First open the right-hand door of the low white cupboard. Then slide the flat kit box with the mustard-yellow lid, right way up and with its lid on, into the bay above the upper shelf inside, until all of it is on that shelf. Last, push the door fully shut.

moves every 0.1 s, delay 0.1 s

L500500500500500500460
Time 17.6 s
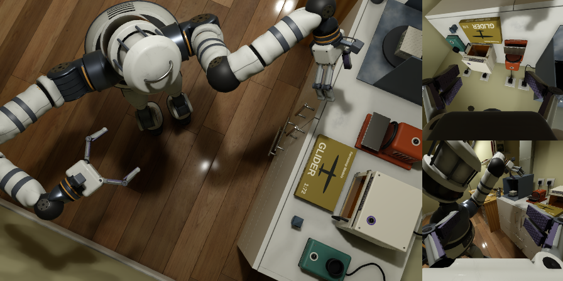C581 R446743284576507564563517424120e349748289 L589745329539573444558528577120e511723328

L500509499498499503460
L500523498495499507460
L499539497492498512500
L498551496490497515500
L496556496489495517460
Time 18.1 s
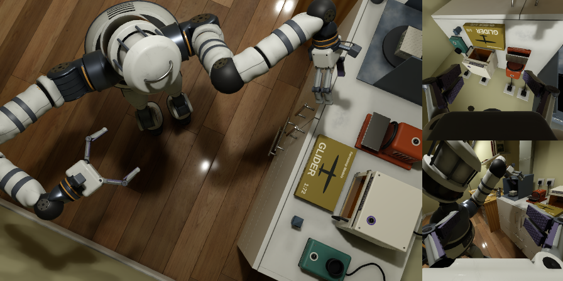C581 R446743284576507564563517424120e349748289 L588757328531572438552541575107e514724327

L494558497488494519460
L492558499488493519471
L490557500488492519500e526514500
L487557501487491519500e528516501
L485555502487489519500e529514506
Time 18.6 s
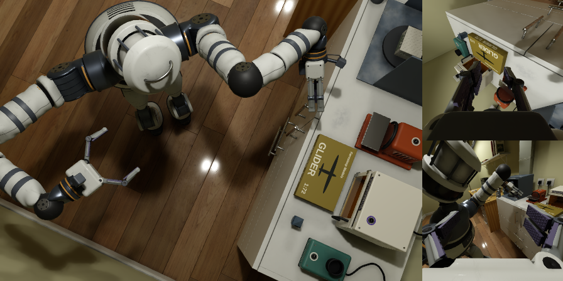C581 R446743284576507564563517424120e349748289 L585787327517564425525570567046e525730327

L483556503487487520500e532507515
L482554503487486521500e536509520
L481554504487485522500
L481554504488483523500
L481552504488480523500
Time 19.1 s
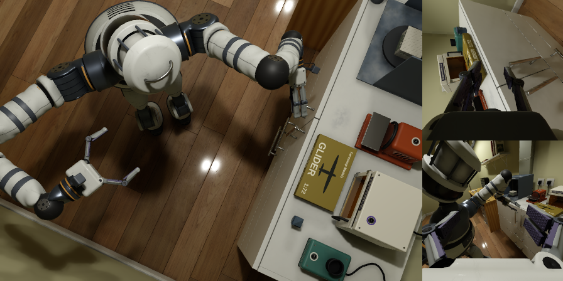C581 R446743284576507564562517424120e349748289 L576815328516550415481586547046e543737334

L481552505487478524500e544533537
L483549504487477524500e543533547
L485543502488477524500
L488539501489476525500
L491535501490476525500
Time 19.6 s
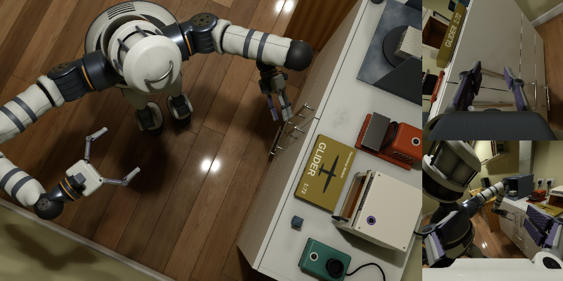C581 R446743284576507564562517424120e349749289 L567840329534538414435575508046e564756353

L494532500490476525500
L497528498490475524500
L500524496490475524500
L504519495490476524500
L507516494490475525500
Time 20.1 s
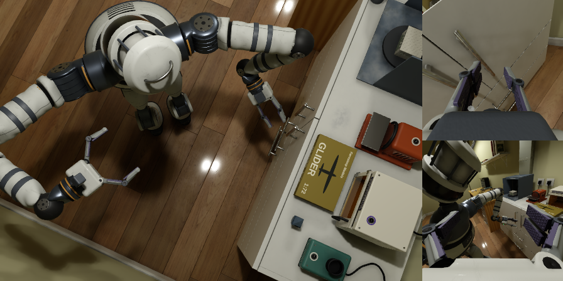C581 R446743284576507564563517424120e349749289 L565855328554540426417539460046e571774371

L510512493490475524500
L511507493491479520500
L510504494493483516500
L506502496496489510500
L503501498498495505500
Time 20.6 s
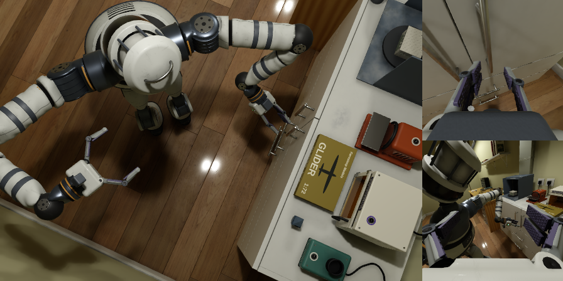C581 R446743284576507564563517424120e349749289 L570859325563550441430504429046e571777376

hold
hold
L501501499
L506503495
L512506490
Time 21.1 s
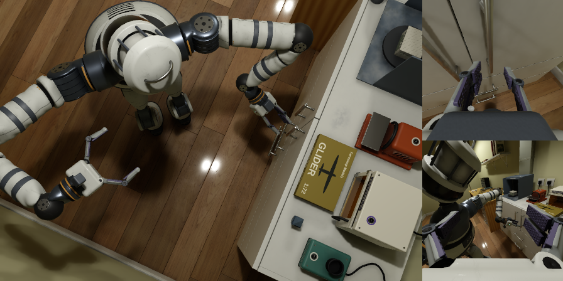C581 R446743284576507564563517424120e349749289 L571860324564552443433500426046e571777377

L517508487
L518509486
L517508487500501500500
L514506488
L509503493
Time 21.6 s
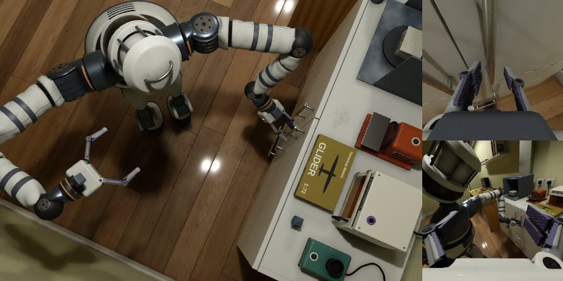C581 R446743284576507564563517424120e349749289 L580864317563551442433500426046e571776372

L503501498501500500500
hold
hold
L500500500500500500461
hold
hold
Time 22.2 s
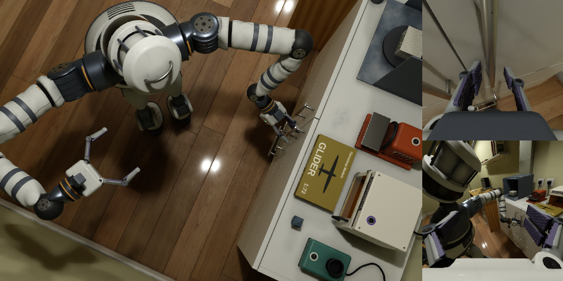C581 R446743284576507564563517424120e349749289 L581864316563552442433500426046e571776371

hold
hold
hold
hold
hold
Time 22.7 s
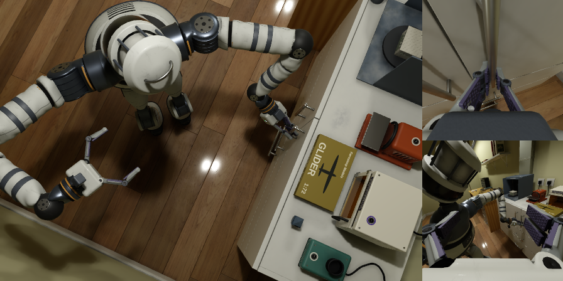C581 R446743284576507564563517424120e349749289 L581864316564552443433501426011e571776371

L498500499
L489500502499503500500
L479501505499505500500e500506503
L468501508499508501500
L462501509500509501504
L458501509500510501500
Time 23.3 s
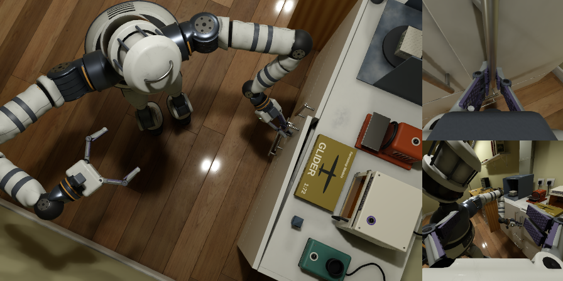C581 R446743284576507564563517424120e349748289 L574864319561551439429501430011e571778372

L459502507499510501500
L460502505500510502500
L460502504500511502500
L466503502500509501500
L474503501499507501500
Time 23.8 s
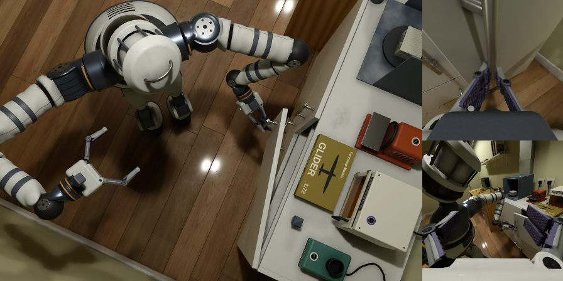C581 R446743284576507564563517424120e349748289 L554864323551551431419501442011e570784366

L485503499
L494503499500503502500
hold
L500503498
L500503498500500501525
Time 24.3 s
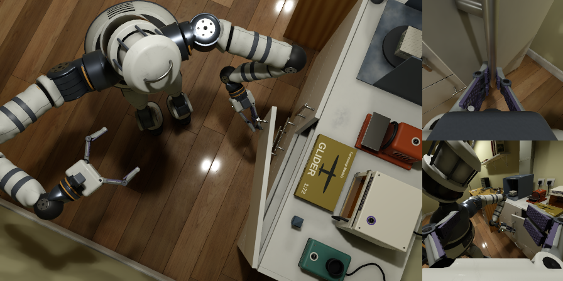C581 R446743284576507564563517424120e349748289 L546864324546551427415501447011e568787363

hold
hold
hold
hold
hold
hold
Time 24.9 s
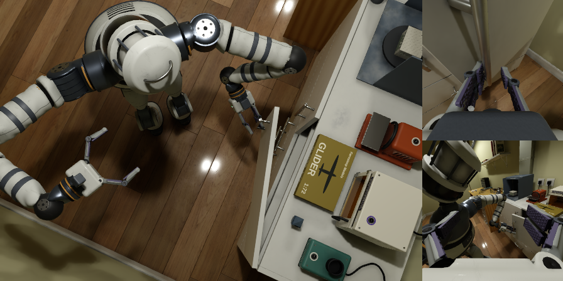C581 R446743284576507564563517424120e349748289 L546864323546552428415501447036e568787363

hold
L499499502
L494498512500501500500
L489495524500503500500e501506512
L493489532500508500500
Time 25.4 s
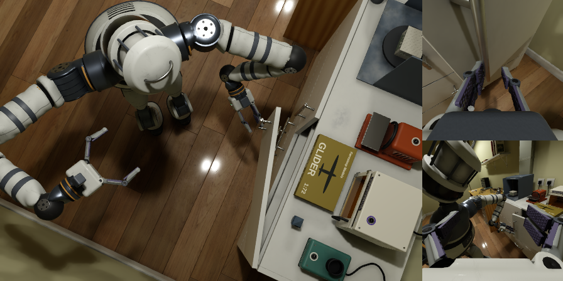C581 R446743284576507564563517424120e349748289 L545864327545552427415500448036e568788363

L501483533500514500500
L508481529501517500500e507457516
L513482524501518500500
L518482518501519499500
L522481515501519499500
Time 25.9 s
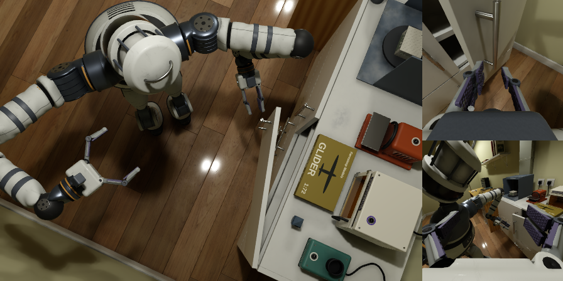C581 R446743284576507564563517424120e349749289 L547855341523553419404500472036e571774370

L525480510501519499500
L527480504501519500500
L529481498501519499500
L530481495501519499500
L531482494501520499500
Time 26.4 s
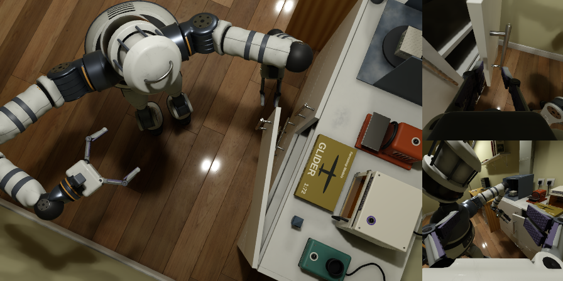C581 R446743284576507564563517424120e349749289 L560845345494555417400501507036e565759354

L531482492501519500500
L527483480501518500500
L521485467501515499500
L509490454500510499500
L496495447
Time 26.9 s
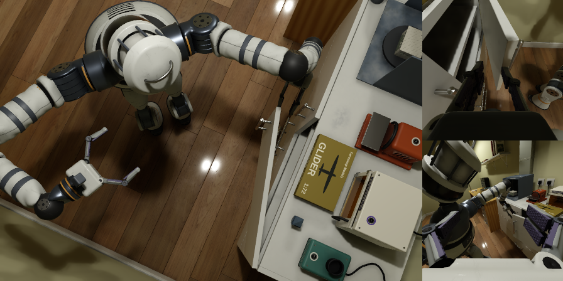C581 R446743284576507564563517424120e349749289 L573837335469558425408500538037e560755345

L482498439
L500501498501499500500
L500501498501499500500
hold
hold
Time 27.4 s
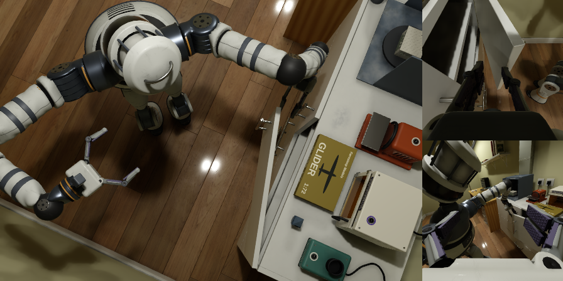C581 R446743284576507564563517424120e349749289 L574837334465561428409498542037e559755342

L500500499
L500500500500499500480
L501498504500500500500
L502496507499500500500
L504493505497500500500
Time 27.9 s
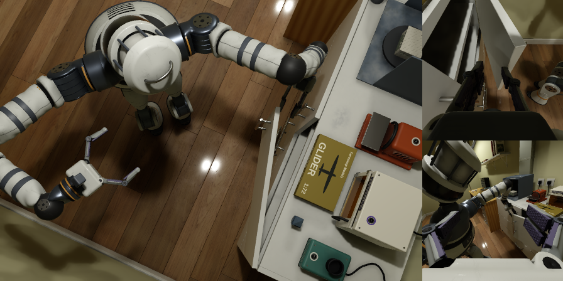C581 R446743284576507564563517424120e349749289 L574836335467560427409499541036e559754342

L505492502496500500500
L504495500
hold
hold
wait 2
L497500487
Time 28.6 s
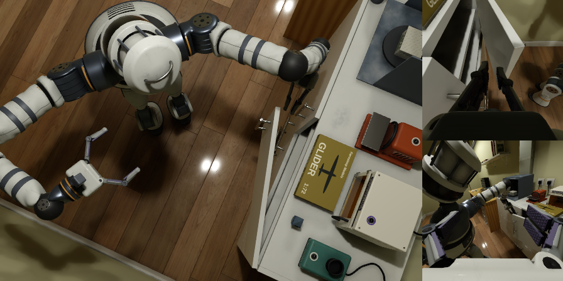C581 R446743284576507564563517424120e349749289 L575834335467557425409500541016e560754345

L493500473
L486500460
L481500455
L475499459
L469499466499500501500
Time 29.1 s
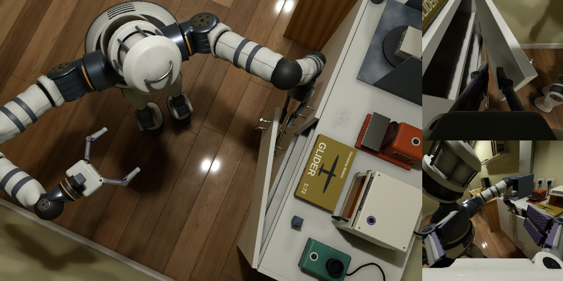C581 R446743284576507564563517424120e349748289 L570834321467557425409500541016e554751337

L464499472
L462500475
L461500476500501499500
L462500475499502499500
L462499472498503498500
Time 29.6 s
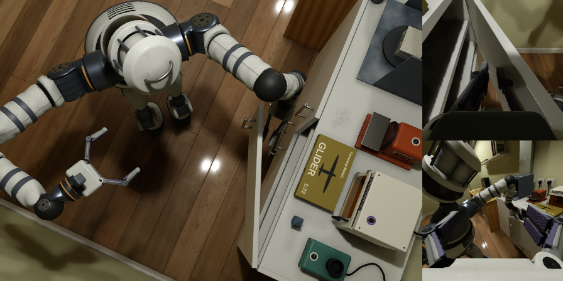C581 R446743284576507564563517424120e349748289 L553834306467557425409501541016e541745327

L463499468497504496500
L463499464496505493500
L464499461495506492500
L464499461495508491500
L464499461494508490500
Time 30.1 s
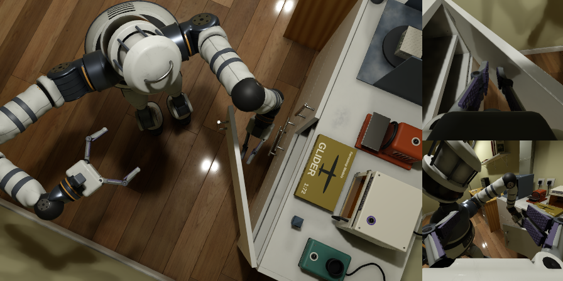C581 R446743284576507564563517424120e349748289 L534834289466556424412511547016e526741319

L464499463494508489500
L463499465494509488500e468497494
L463499469493509488500e480494499
L464499474493509488500e488492502
L464499479493509488500e491493502
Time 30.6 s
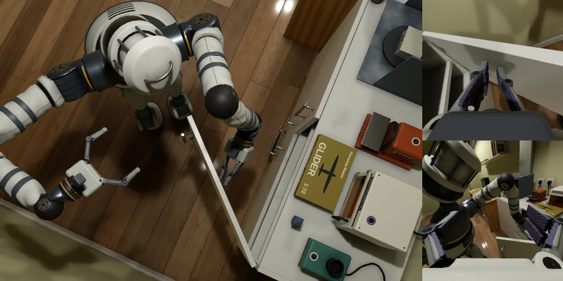C581 R446743284576507564563517424120e349749289 L514834270465555424425533558016e509740315

L465499482493508488500e492494502
L466499483493508488500e493497501
L469499483494508489500e496498501
L471499482495508490500e498500500
L473499483495508491500e501500500
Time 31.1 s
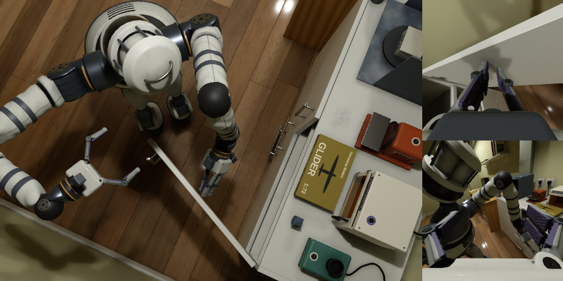C581 R446743284576507564563517424120e349749289 L497834260466553423443554562016e505737316

L477499484495507491500e499501499
L481499487496505493500e499501499
L489499493498503496500e498502499
L496500498e500500500
L500500500
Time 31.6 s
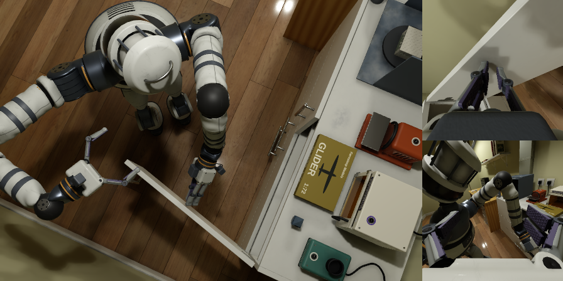C581 R446743284576507564563517424120e349748289 L486833253465553423458565563016e504738315

hold
hold
hold
hold
L512498504499495497540e507496503
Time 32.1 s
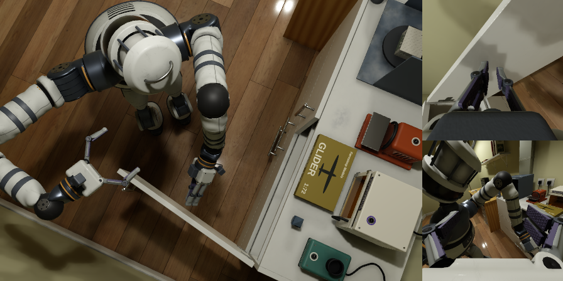C581 R446743284576507564563517424120e349749289 L486833253465553423458565563016e504738315

L525496509498490493540e512493506
L538495514497486490540e510490507
L545494517497483488540e506490507
L550493519497481487540e501491506
L551493520497480486537e502494504
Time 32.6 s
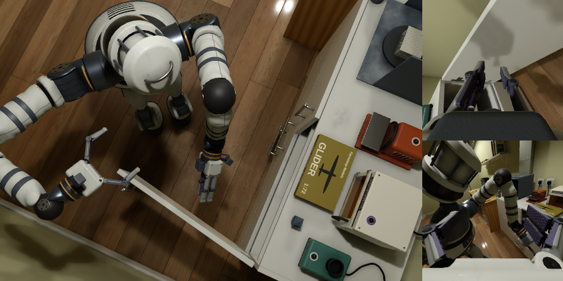C581 R446743284576507564563517424120e349749289 L497832257482553417456571555032e508734318

R500500500 L552493520497480486500e498497501
L552493520497480486500e495500499
L551494521497480486500e503504498
L551493521497479486500e505506497
L551492521497479486500e501508495
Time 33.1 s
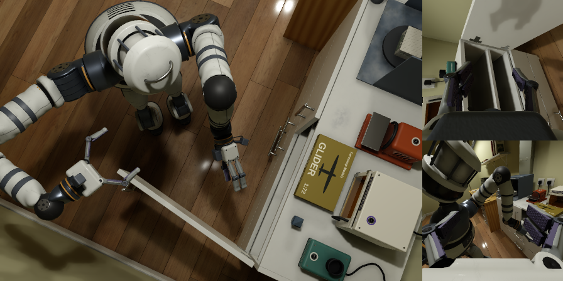C581 R446743284576507564563517424120e349749289 L523828268523548416459583537080e509733319

L551492521497480485500
L551492521497480485500
L552492521497479486500
L550492521496480486500
L548492521496480487500e508516493
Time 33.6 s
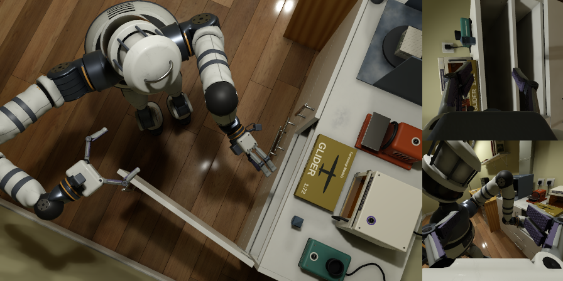C581 R446743284576507564563517424120e349748289 L551824280564532430472594518080e510738316

L539494517497484489500e510513495
L527495512499488492500
L515497506499493495500
L507498502
hold
